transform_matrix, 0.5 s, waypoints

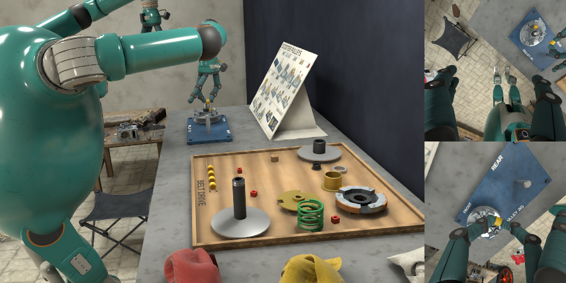R 553 -66 116, -6 3 -100, -100 -7 6, 50, tips 0 -8 144, 12 102 130, -12 16 146. L 488 148 284, 0 0 -100, 0 -100 0, 126, tips 0 75 145, 12 -74 147, -12 -74 147. Base. Camera -317 -1100 441, 60 72 -34, 75 -66 -7
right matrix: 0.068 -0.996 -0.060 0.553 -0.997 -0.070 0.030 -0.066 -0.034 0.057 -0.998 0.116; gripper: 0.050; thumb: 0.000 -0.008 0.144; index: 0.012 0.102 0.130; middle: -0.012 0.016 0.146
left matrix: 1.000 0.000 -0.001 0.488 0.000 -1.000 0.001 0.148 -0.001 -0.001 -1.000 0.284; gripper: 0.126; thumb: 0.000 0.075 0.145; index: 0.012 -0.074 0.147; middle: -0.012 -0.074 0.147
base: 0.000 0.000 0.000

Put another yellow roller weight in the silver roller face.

right matrix: 0.054 -0.997 -0.057 0.571 -0.998 -0.056 0.029 -0.038 -0.032 0.056 -0.998 0.079; gripper: 0.035; thumb: 0.000 -0.003 0.142; index: 0.012 0.104 0.128; middle: -0.012 0.009 0.144
left matrix: 1.000 0.000 -0.001 0.488 0.000 -1.000 -0.001 0.148 -0.001 0.001 -1.000 0.284
